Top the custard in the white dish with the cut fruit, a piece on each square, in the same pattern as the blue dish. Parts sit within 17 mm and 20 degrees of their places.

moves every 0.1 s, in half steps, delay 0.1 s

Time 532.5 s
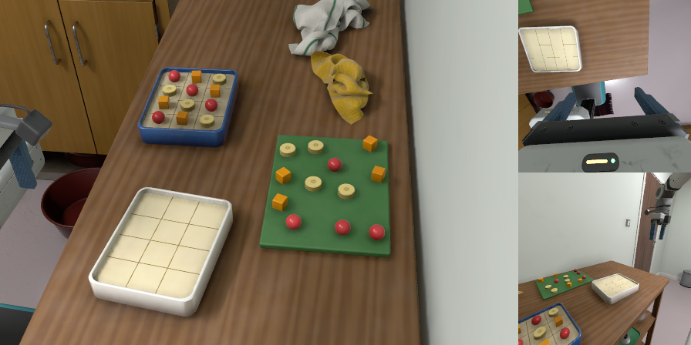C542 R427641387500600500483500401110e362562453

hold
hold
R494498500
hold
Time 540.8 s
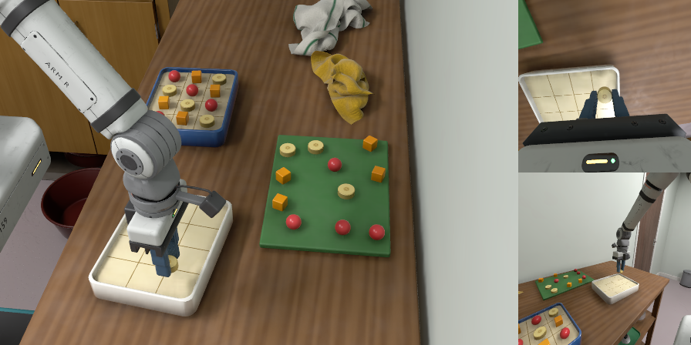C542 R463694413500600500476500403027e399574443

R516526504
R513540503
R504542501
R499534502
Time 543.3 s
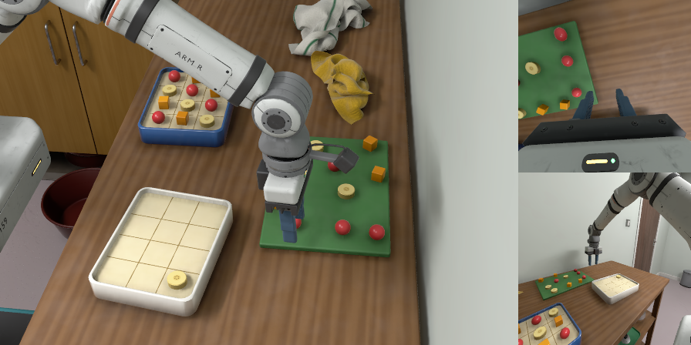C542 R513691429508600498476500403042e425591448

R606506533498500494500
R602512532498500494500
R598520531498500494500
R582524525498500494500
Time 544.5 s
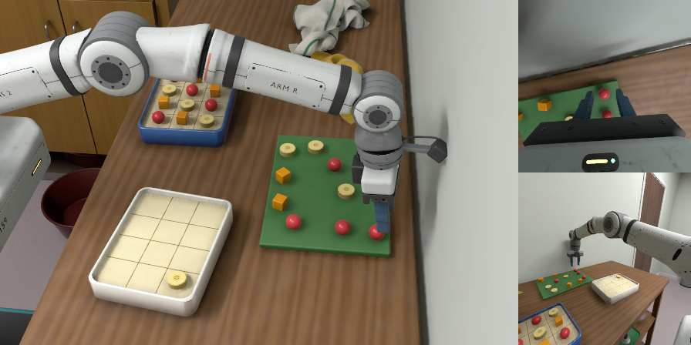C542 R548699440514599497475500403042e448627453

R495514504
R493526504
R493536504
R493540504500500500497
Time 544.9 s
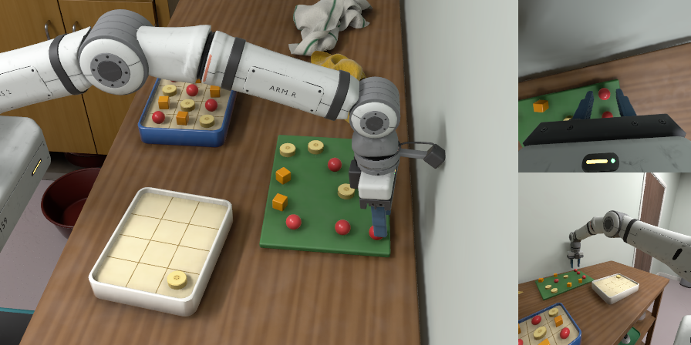C542 R547703441514599497475500403042e448627454

R497532503500500500496
R499520502
R500510500
R498502501500500500497
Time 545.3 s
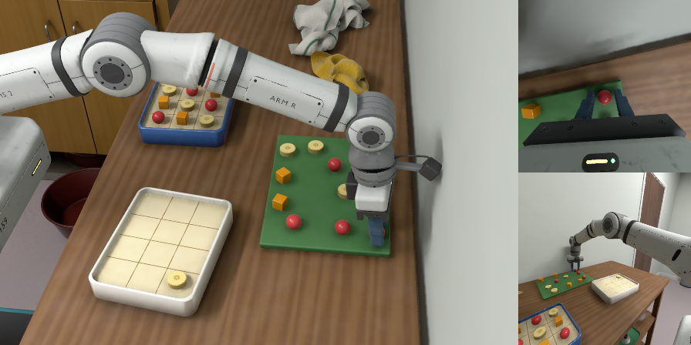C542 R547709442514599497475500403038e449628454

hold
R500498500500500500497
hold
R500500500500500500497
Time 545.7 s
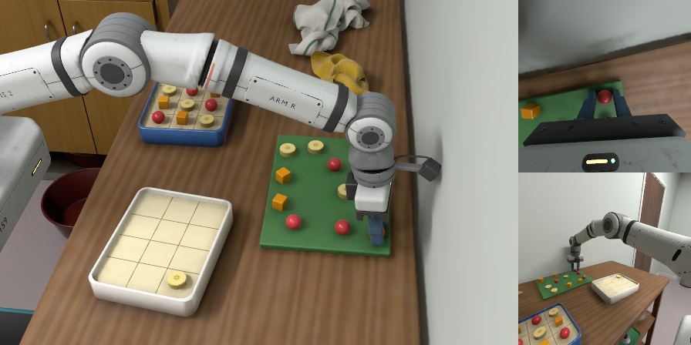C542 R547709442514599496475500403032e449628454

hold
R498500501500500500497
hold
R500496500
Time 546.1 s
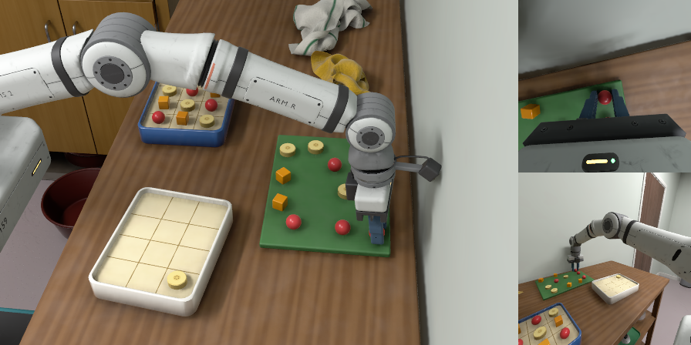C542 R547709442514599496475500403026e449628454

R500480500
R498460499
R484434496500500500497
R467420492500500500496
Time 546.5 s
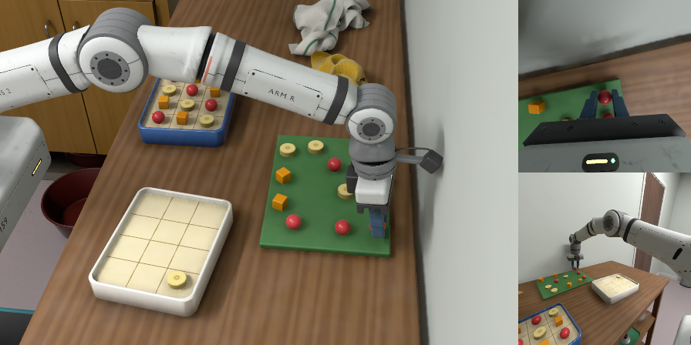C542 R546704441514599496475500403026e448626454

R439428488500500500509
R412452483
R399474480500500500497
R397488478500500500509
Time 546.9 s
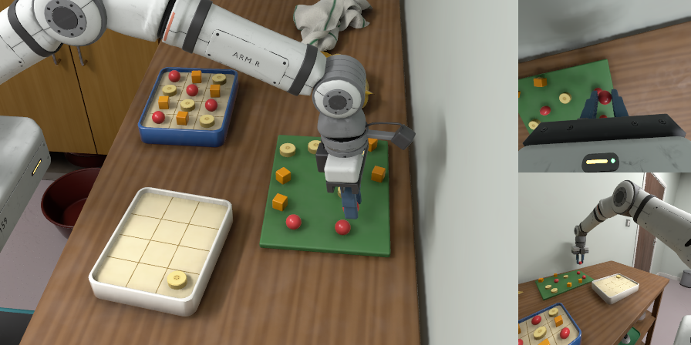C542 R532691438515599496475500403025e438606453

R395496479
R394500477
R395500479
R395500479
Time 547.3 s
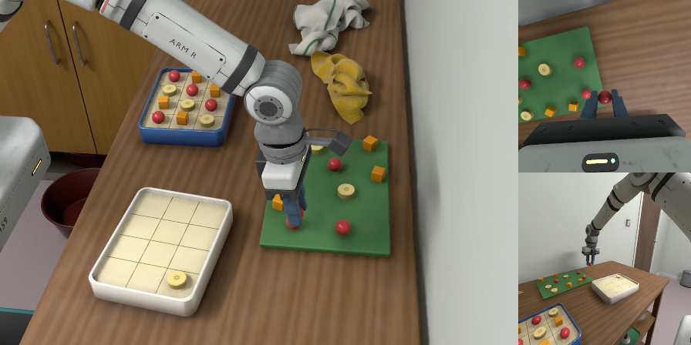C542 R509690433515599496476500403025e423588452

R395500479
R395502479
R399504480
R404506481
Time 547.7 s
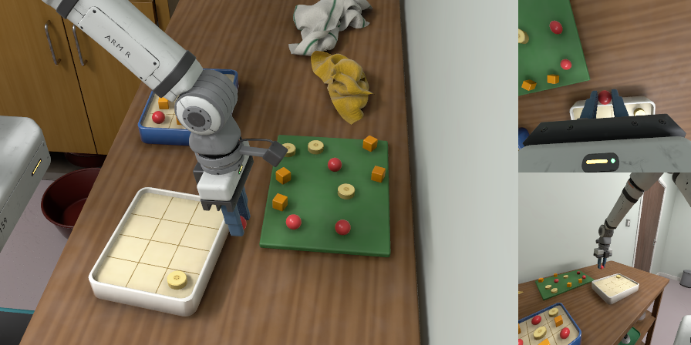C542 R487690429515599496476500403025e408577451

R419510483
R434512487
R456512491
R474510495
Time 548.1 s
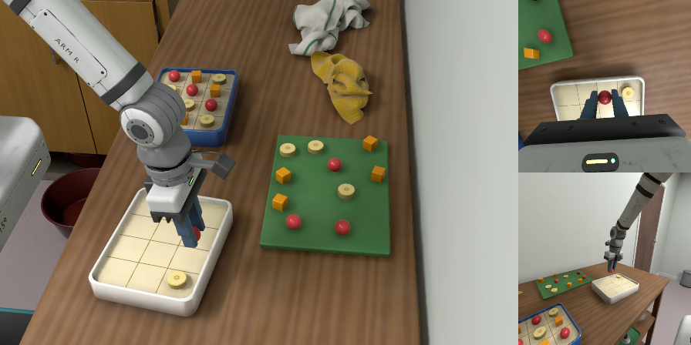C542 R471693425515599496475500403025e398572450

R489506499
R498502499
R500500500
hold
R500502500
R500514500
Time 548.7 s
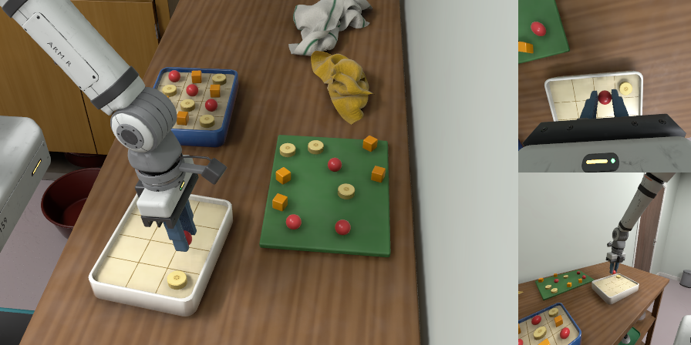C542 R468694425515599496476500403025e397571450

R501528502
R501538502
R501540502
R500530500
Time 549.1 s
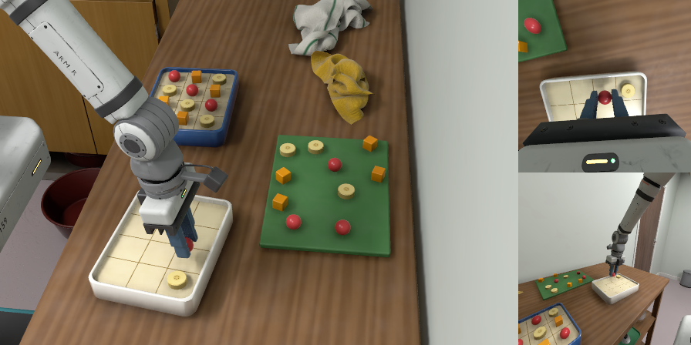C542 R468699425515599496476500403025e400573449

R500520500500500500510
R500508500500500500509
R500502500
hold
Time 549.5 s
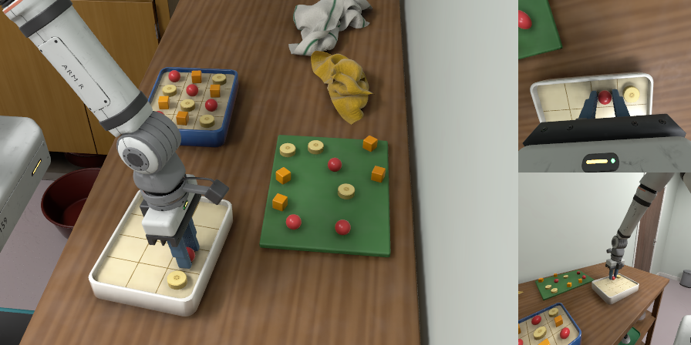C542 R469704425514599496475500403032e403575448

hold
hold
R500478500
R503456503
R522442521500502500500
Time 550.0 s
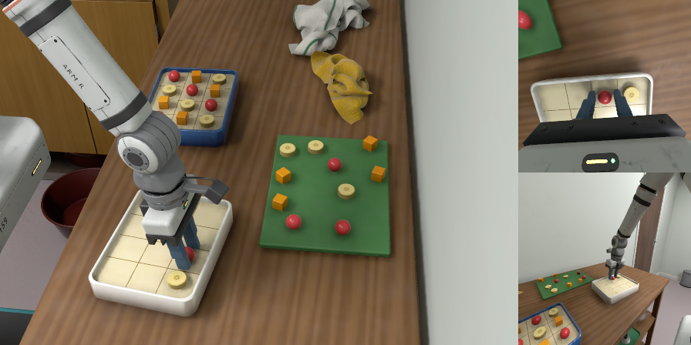C542 R469703425514599496476500403034e402575448

R547440541499504498500
R566458559498506499500
R575478569497508497500
R582494573499510496500
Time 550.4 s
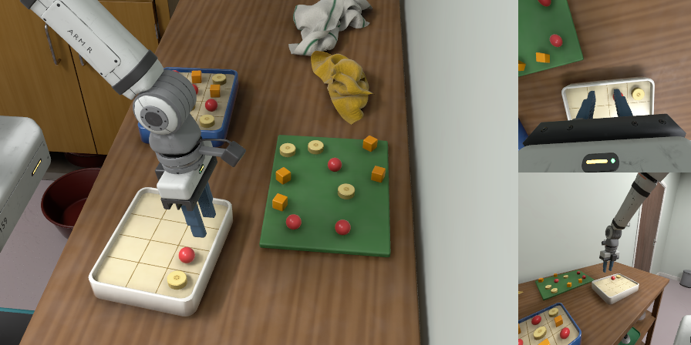C542 R477691433515599495473499404034e400572453

R585498574499510496500
R583500575499510496500
R583500575498510494500
R582500573498510494500
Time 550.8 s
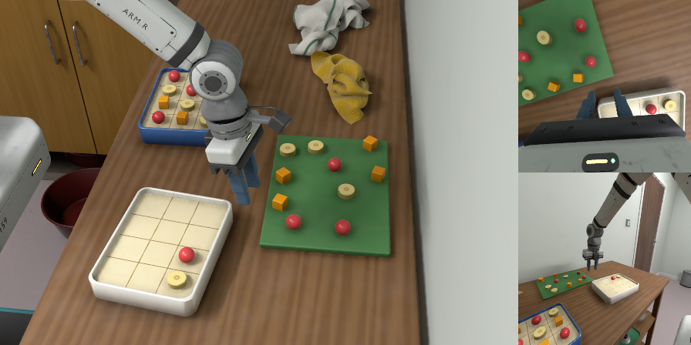C542 R495690449517598492466499406034e410577460

R582500573498510494500
R582500573498510494500
R582500573498510494500
R582500573498512494500
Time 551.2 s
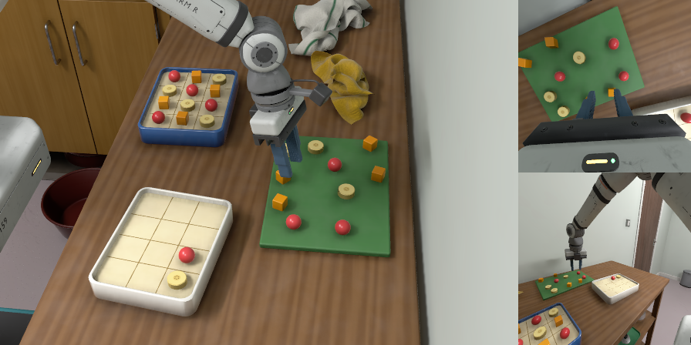C542 R513690465520597489458499409034e421586468

R582502573498512494500
R583504575498510494500
R582506573499508496500
R580512572499508496500
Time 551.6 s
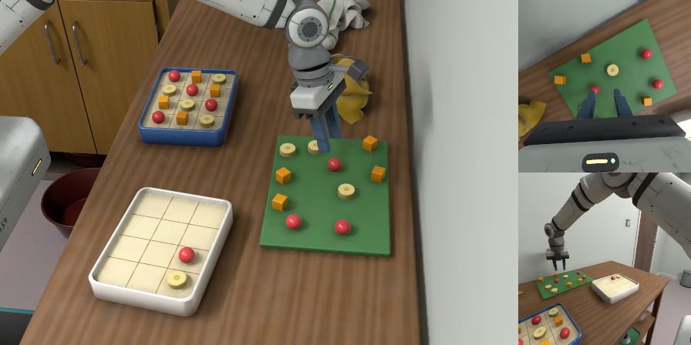C542 R530690481522596486451499413034e432598476

R577518568498508494500
R565524557499506496500
R551526544499504496500
R533524528
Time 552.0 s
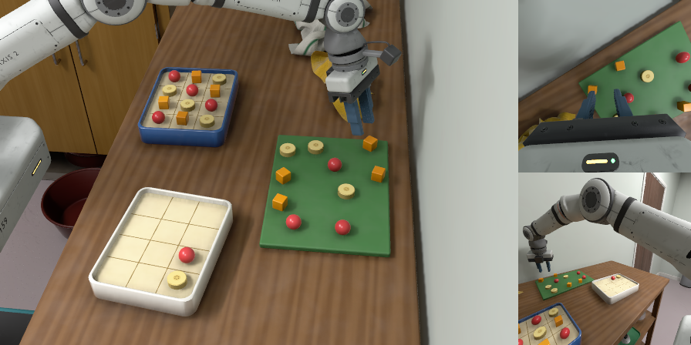C542 R546694496523596484446499416034e444618485

R517520516
R508510506
hold
hold
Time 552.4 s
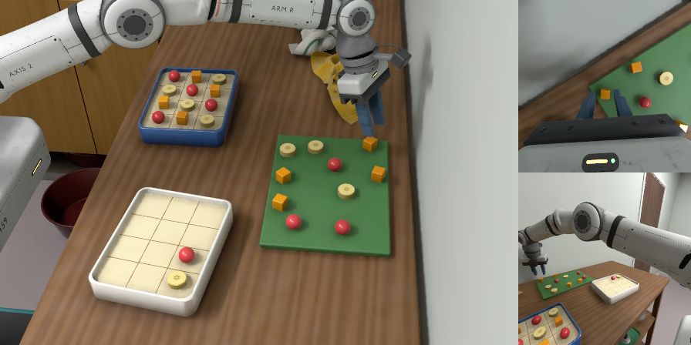C542 R551699500524596483445500417034e447628487

hold
hold
R498514499
R497530497500498500500
R498540499500496500500
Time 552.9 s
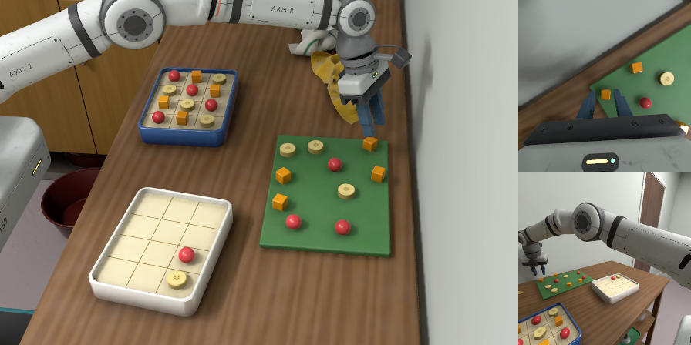C542 R551700500525596484445500416034e447628487

R499540498500496500497
R498532501500496500500
R500520500500498500496
R500508500
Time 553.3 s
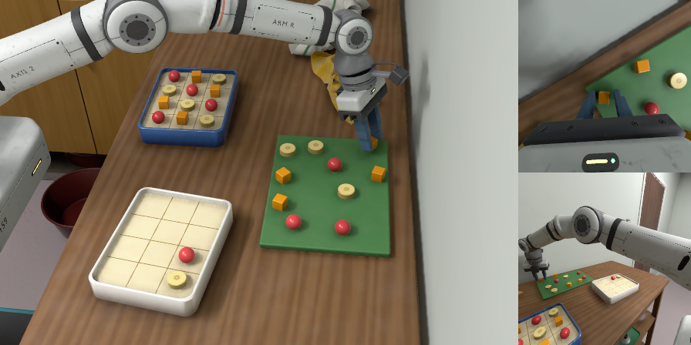C542 R550708500525596484447500415031e448630487

R500502500500500500497
hold
R498498501500500500497
hold
